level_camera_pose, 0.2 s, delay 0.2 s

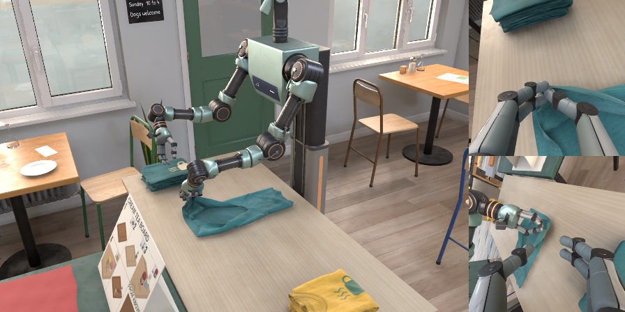R -318 839 1739, 29 69 -66, -69 64 36, 40, tips 0 -29 146, 12 28 147, -12 28 147. L -229 962 1609, -25 80 54, 97 17 19, 0, tips 0 4 142, 12 -5 145, -12 -5 145. Base. Camera 1035, -2 43 90, 100 4 0
R420710685529569434431564536040t500500500i500500500m500500500 L443740652475580554597517519000t500500500i500500500m500500500 B500500500

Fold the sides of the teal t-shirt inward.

L444738646479586546598517512000t500485491i500514493m500513494
